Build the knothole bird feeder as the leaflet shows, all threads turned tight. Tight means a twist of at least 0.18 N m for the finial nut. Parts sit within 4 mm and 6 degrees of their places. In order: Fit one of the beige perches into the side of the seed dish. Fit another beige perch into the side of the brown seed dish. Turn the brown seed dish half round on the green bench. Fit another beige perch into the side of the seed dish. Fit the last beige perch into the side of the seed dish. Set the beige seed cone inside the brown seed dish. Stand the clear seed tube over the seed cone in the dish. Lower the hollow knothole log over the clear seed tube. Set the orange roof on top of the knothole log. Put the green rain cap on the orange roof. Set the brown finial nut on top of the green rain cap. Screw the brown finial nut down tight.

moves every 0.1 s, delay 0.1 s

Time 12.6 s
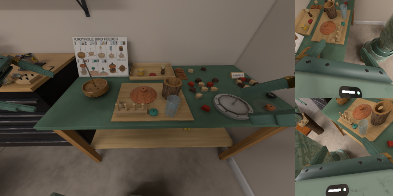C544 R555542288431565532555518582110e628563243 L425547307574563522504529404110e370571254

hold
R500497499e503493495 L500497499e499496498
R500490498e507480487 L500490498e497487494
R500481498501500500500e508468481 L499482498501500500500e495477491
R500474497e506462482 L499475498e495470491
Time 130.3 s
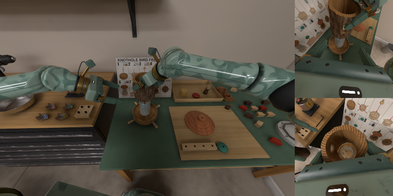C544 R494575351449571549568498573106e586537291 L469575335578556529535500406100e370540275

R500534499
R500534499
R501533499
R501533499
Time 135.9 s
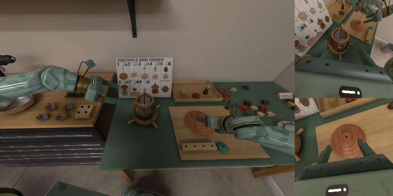C544 R580614325503575566600501495083e632556242 L469575335578556529535500406100e370540275

R501504501500502500500
hold
hold
hold
R501509509500500500488
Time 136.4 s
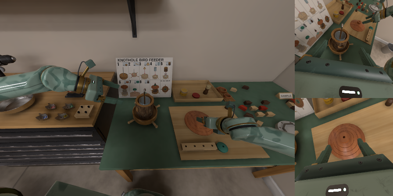C544 R581616326505575566600501491083e631557243 L469575335578556529535500406100e370540275

R503518518500500499483
R503521521
R502517519e492505514
R501514515
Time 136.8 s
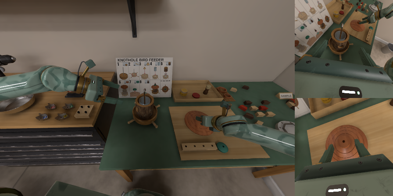C544 R582623332506575566600500491066e629560247 L469575335578556529535500406100e370540275

R501511512
R500507507
hold
hold
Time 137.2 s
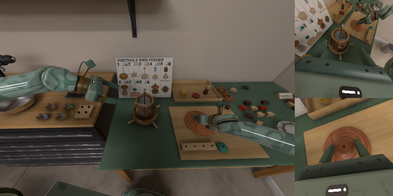C544 R582628337506575566600500491066e626562251 L469576335578556529535500406100e370540275

R500499499500500500460
R501499499500500500460
R501500500500500500460
R500501499500500500460
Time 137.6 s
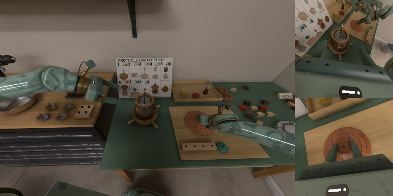C544 R583627337506575566600500491041e626562251 L469576335578556529535500406100e370540275

hold
hold
R499487500500498500500
R497471500500495500500
R491455502500491500500
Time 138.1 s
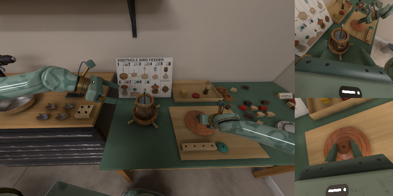C544 R582622337504575566600500494041e627559250 L469576335578556529535500406100e370540275

R485448501500488500500
R478446503500486500500
R471448504501485500500
R464452506501485500500
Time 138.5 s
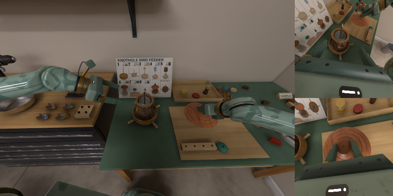C544 R575604338493575565599500511041e629552251 L469575335578556529535500406100e370540275

R460455506500485500500
R457458506500486500500
R455461506501486500500
R453465506501486500500
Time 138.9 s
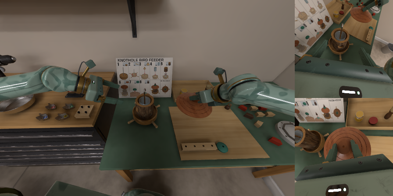C544 R559586341480575563595500531041e626544258 L469576335578556529535500406100e370540275

R452467507501485500500e478480528
R449470507500485500500e476482528
R448472507500485500500e473485528
R447475507501486500500e470490528
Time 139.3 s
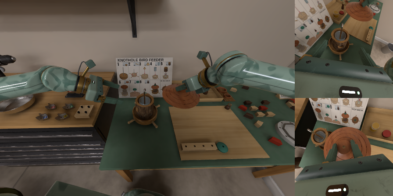C544 R538573344467575557586499551041e617536270 L469575335578556529535500406100e370540275

R446478507501486501500e467490527
R445482507501486501500
R445485506500486500500
R447493506500486500500
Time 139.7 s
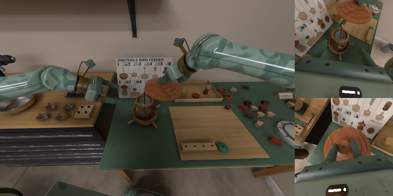C544 R515565347456575550574499567041e603532281 L469575335578556529535500406100e370540275

R450501506501487500500
R463510505501489501500
R477513502501492501500
R491509501
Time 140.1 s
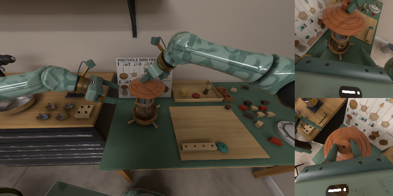C544 R497566350448575541561499579041e588534290 L469575335578556529535500406100e370540275

R498503500500499500500
hold
hold
hold
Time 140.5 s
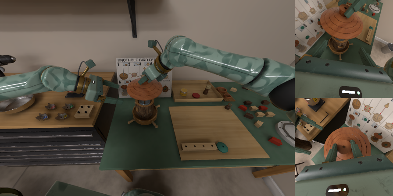C544 R495568350447575540559499581041e586536291 L469575335578556529535500406100e370540275

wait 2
R500503500499500501500
R499507500498500502500
R499509500498500502500
R500507500
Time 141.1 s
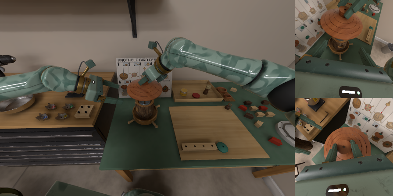C544 R495570350446574539559501581041e586538291 L469575335578556529535500406100e370540275

hold
hold
hold
hold
R501502500
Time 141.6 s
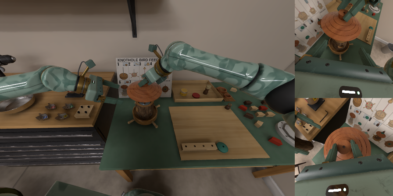C544 R495572350445574538559502581041e586539291 L469575335578556529535500406100e370540275

R501506501
R501510501
R501511500
R501507500
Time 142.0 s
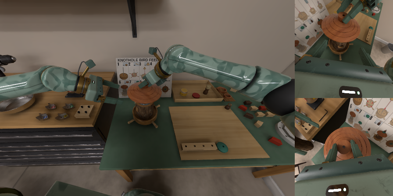C544 R495575351445574538559503581041e586541291 L469575335578556529535500406100e370540275

hold
hold
R501509500501500499500
R501519500502500499500
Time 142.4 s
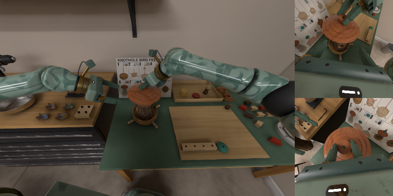C544 R495576350445574538559503581041e586542291 L469575335578556529535500406100e370540275

R500525499502500499500
R500524499502500499500e499510500
R500519499
R500513499
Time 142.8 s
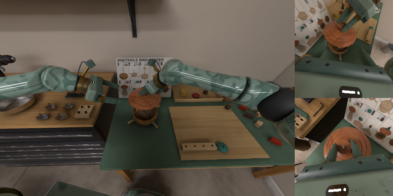C544 R495586350446574540559500581041e586547290 L469575335578556529535500406100e370540275

R500508499
R500505499
R500502499
hold
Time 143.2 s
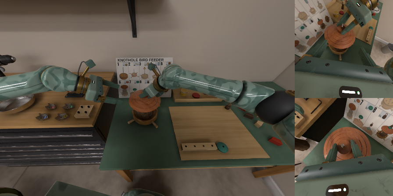C544 R495590350446574540559500581041e586549290 L469575335578556529535500406100e370540275

R500500499
hold
R500501499500500499521
hold
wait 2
